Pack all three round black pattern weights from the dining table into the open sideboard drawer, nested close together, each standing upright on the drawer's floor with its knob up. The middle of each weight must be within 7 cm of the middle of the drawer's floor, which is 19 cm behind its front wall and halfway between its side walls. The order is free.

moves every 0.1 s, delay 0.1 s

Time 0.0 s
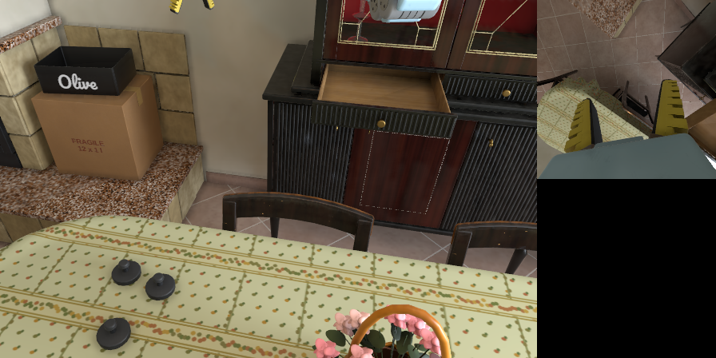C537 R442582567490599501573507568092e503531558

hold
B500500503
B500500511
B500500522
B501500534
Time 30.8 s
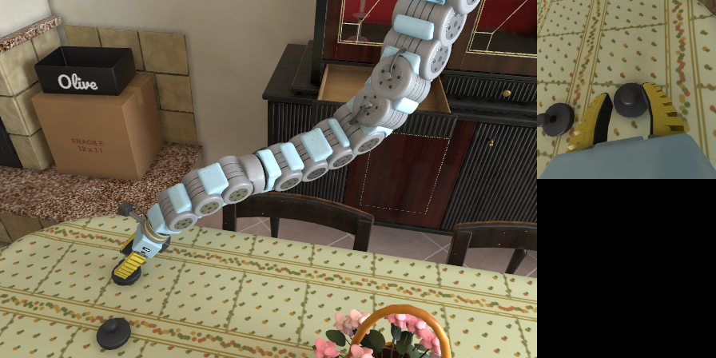C537 R412690415432573494491501600041e508638443

R499508500
hold
hold
R500499500500500500460
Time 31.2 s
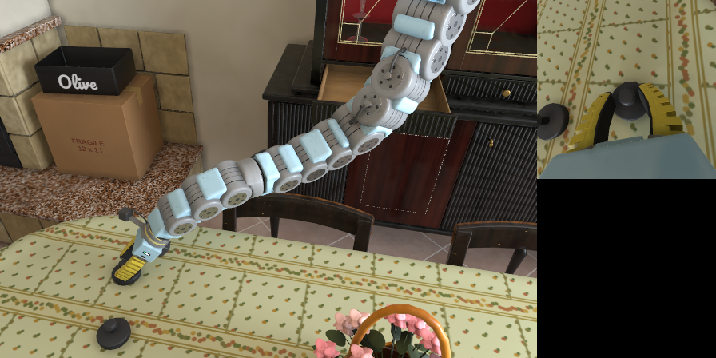C537 R412692415432573494491500600041e508638443

hold
R500500500
hold
hold
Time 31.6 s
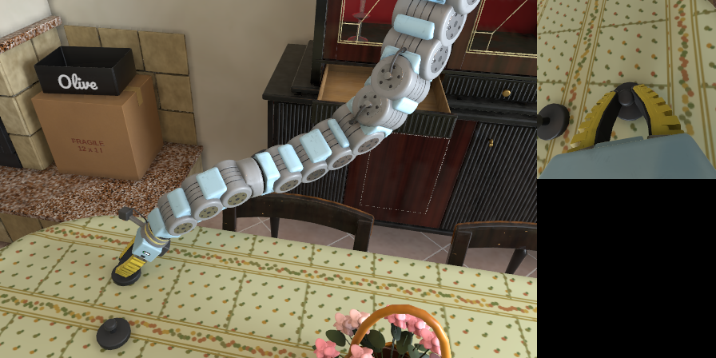C537 R412692415432573494491500600020e508638443

hold
R500500500
R500495500
R500489500
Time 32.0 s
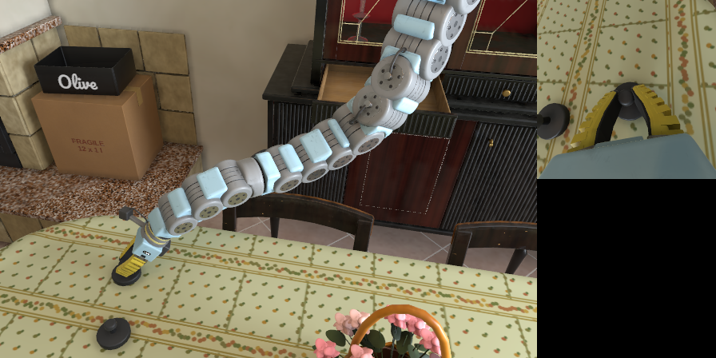C537 R412691415432573494491500600019e508638443

R498479500
R498473500
R499470500
R499470500
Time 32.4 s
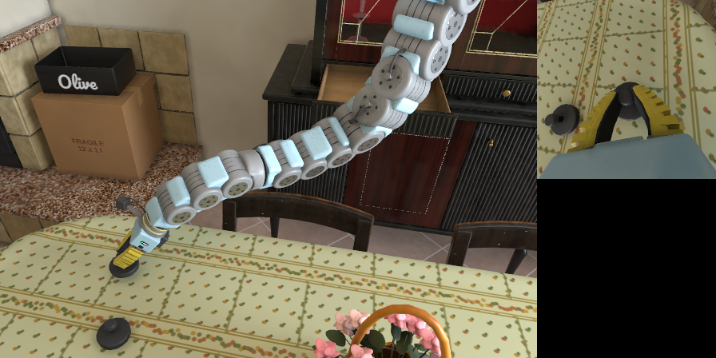C537 R412681415432573494491500600019e507635445

R498474500
R498478500
R499488500
R499496500
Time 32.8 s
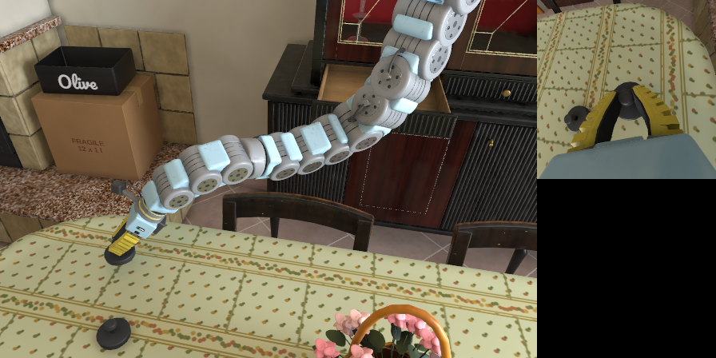C537 R412672415432573494491500600019e506631446

hold
hold
hold
B497503498
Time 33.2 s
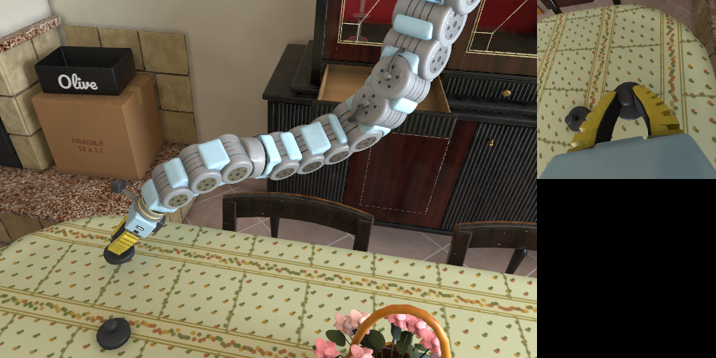C537 R412672415432573494491500600019e506631446

R500499500 B493507495
B488511492
B484516489
B480521486
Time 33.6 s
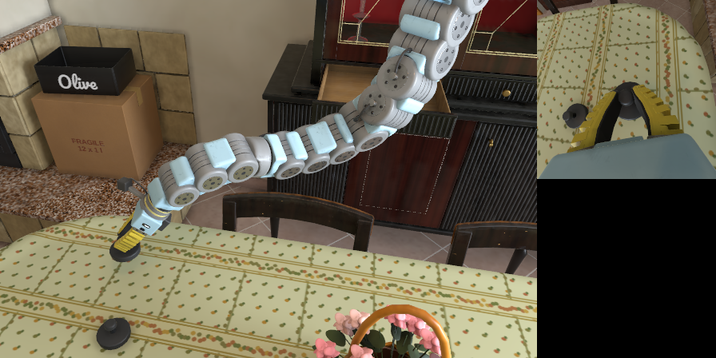C537 R417672418432573495493500600019e511631447

B474524484
B469528481
B466532478
B462534475
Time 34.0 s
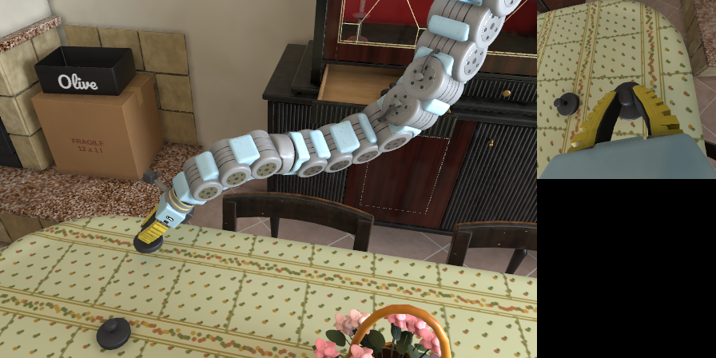C537 R431672426432573499499500600019e527631450

B457536473
B453538472
B450539471
B447539469
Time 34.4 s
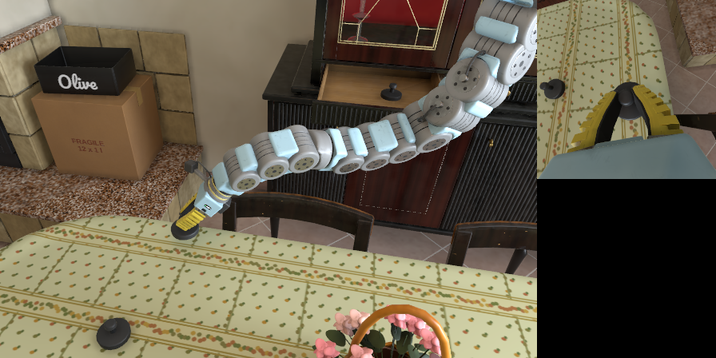C537 R454672438432573505508500600019e552631454

B444540468
B442540467
B440538467
B440536467
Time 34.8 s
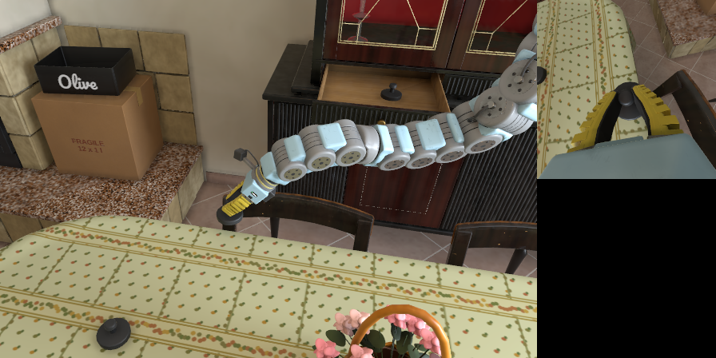C537 R482672453433573512518500598019e581631458

B439535467
B439532467
B441529469
B443527470
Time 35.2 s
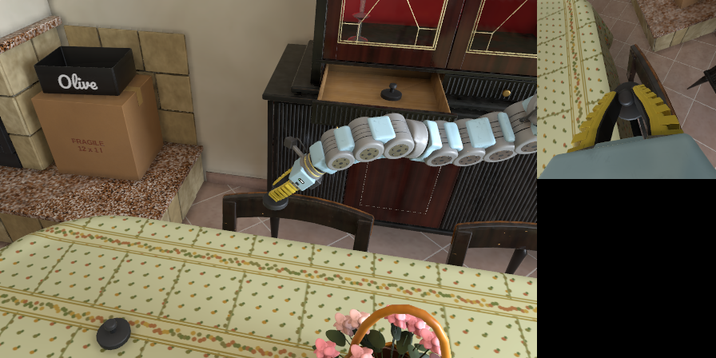C537 R512672468435573519528500596019e611631463

B445525472
B447522473
B451518475
B456516478
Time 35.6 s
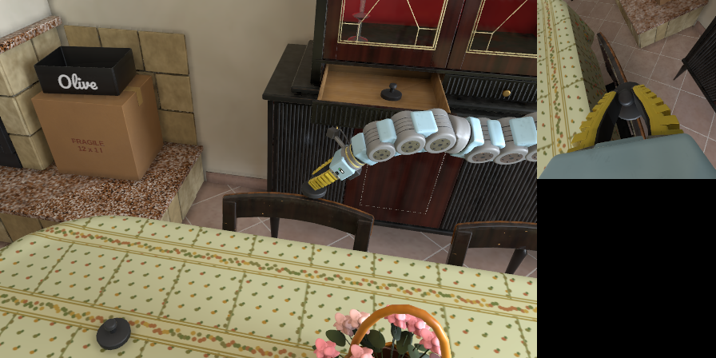C537 R539672480436573524536500593019e637631467

B461514480
B466511483
B472509486
B477507489
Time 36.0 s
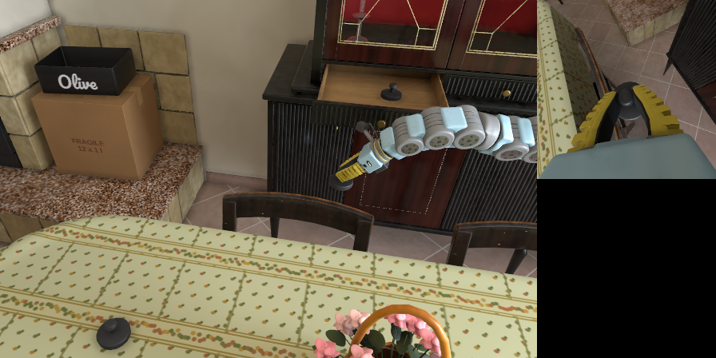C537 R557672487438573528541500591019e654631469

B483504492
B490503495
hold
hold
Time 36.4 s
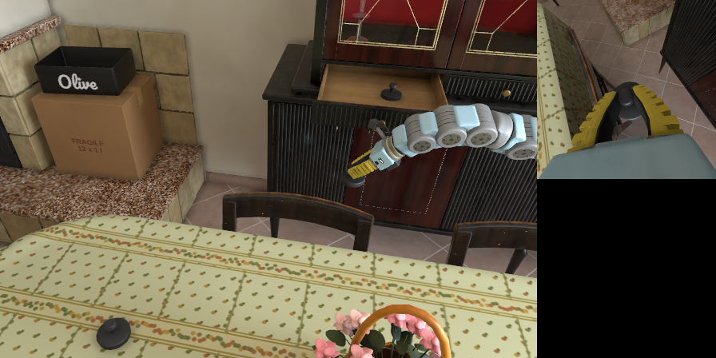C537 R562672489438573528542500591019e659631470

hold
hold
hold
R496486502500501500500
R493471504500502500500
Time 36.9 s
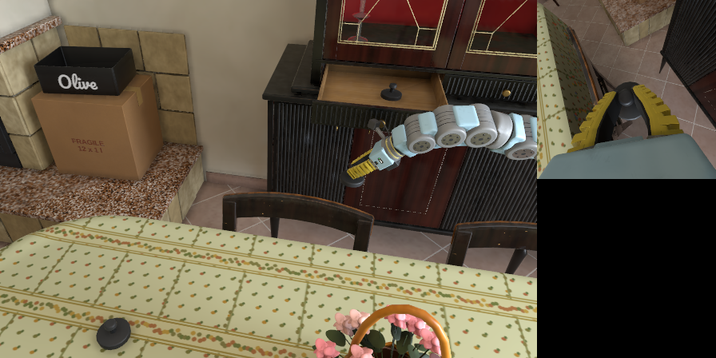C537 R562672489438573529543500591019e658630470

R489457506501504500500
R487449508501506501500
R485440511500507501500
R486437515500508501500
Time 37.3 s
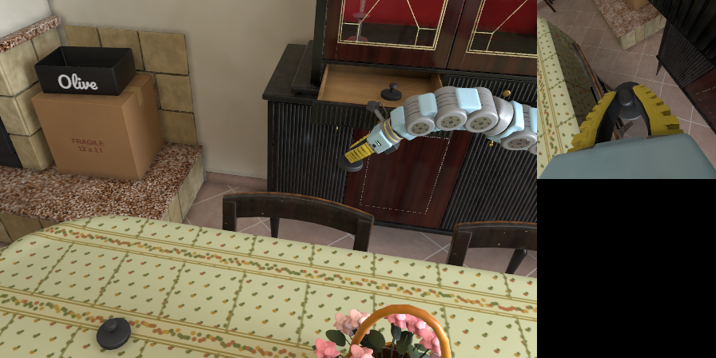C537 R558653492440573533549500587019e650619470

R489437519501510501500
R492438523501511501500
R497441531501512501500
R503447538501512500500
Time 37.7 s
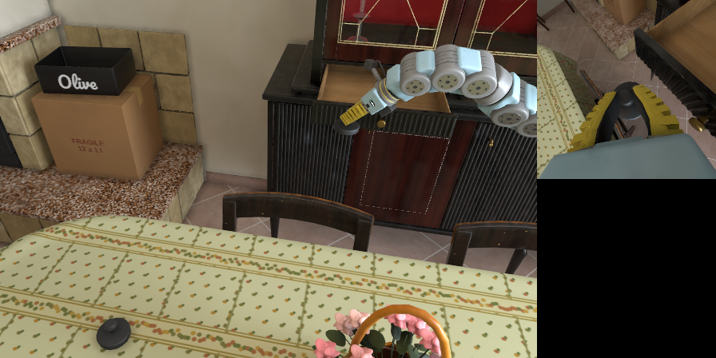C537 R554627501445572542561500579019e640601471

R510459546501512501500
R517471554501513501500
R523489558501513501500
R524500558501513501500
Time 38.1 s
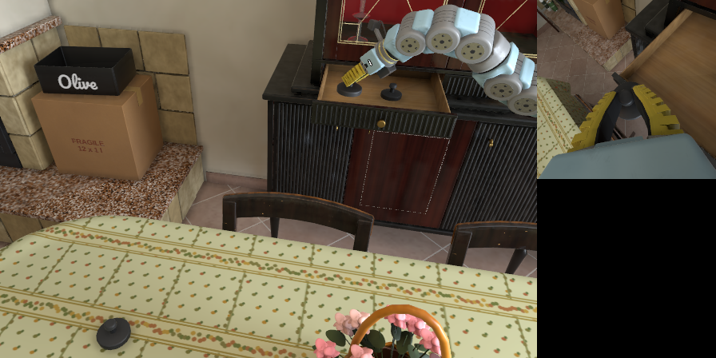C537 R559612523454572552575500566019e639592480

R526510557501513500500
R525514554501512501500
R524519550501511501500
R523521545501510500500
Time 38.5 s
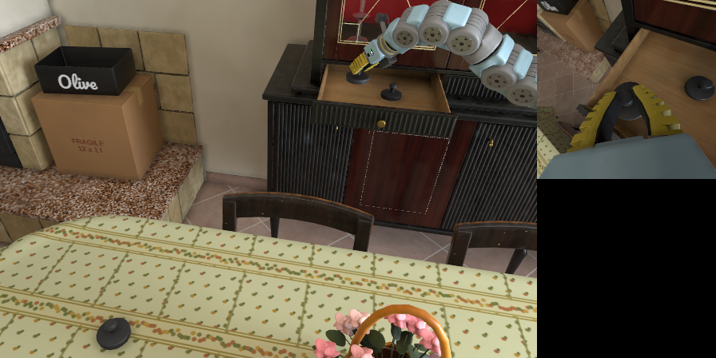C537 R570618548464571560586500551019e643593489

R519520540501508500500
R518519536501507500500
R517519531501506501500
R516519526501505501500
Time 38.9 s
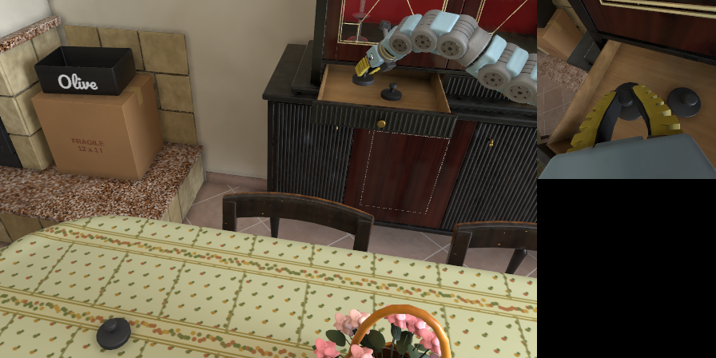C537 R578628565472571564592500540019e644595494

R514519522500504500500
R512518516
R508516508501501500500
R506516503
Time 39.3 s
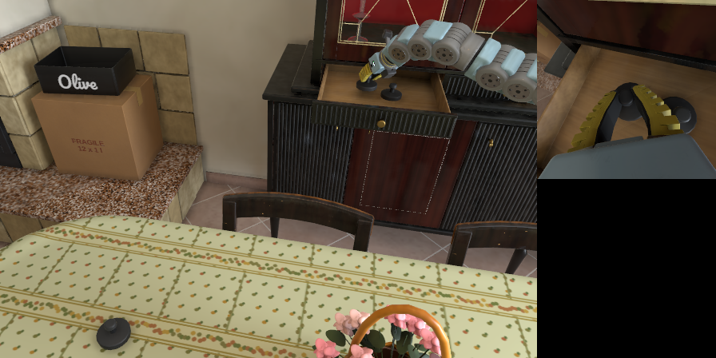C537 R584637574475571566593500535019e646598497

R504513500
R504509500
R502506500
hold
